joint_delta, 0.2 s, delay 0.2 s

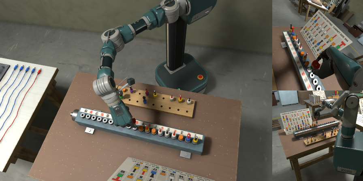R joints 88 92 -70 68 100 -73 -12, 450 -632 980, 3 17 -98, 98 -18 0, 17, tips 16 24 124, 15 67 125, 7 45 63, -10 42 56, -22 41 51. Torso joints 576. Base. Camera 808 -673 1874, -47 13 -87, 49 86 -13

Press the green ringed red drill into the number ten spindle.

R490504492503509516497485t502529490i505472489m500500500r500500500l500500500 B500500500
